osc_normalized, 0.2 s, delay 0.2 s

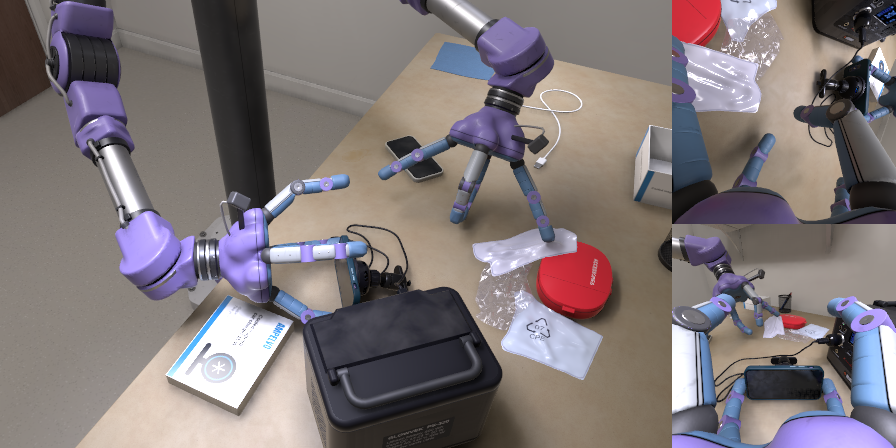R 709 -334 108, 61 79 -3, 55 -45 -70, 181, tips 0 -98 180, 91 0 182, 5 103 179, -103 -5 179. L 759 -101 58, 14 -62 -77, 29 -72 63, 46, tips 0 33 179, 146 0 158, 0 -33 179, -146 0 158. Camera 1114 -758 736, -50 51 -70, 71 70 0

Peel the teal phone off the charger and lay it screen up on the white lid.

[0.000, 0.000, 0.000, 0.000, 0.000, 0.000, -0.93, 0.000, 0.000, 0.000, 0.000, 0.000, 0.000, -0.015, -0.012, 0.000, 0.012, 0.009, 0.006, 0.000, 0.000, 0.000, 0.000, 0.000, 0.000, 0.54, 0.000, 0.000, 0.000, 0.000, 0.000, 0.000, 0.000, 0.000, 0.000, 0.000, 0.000, 0.000]
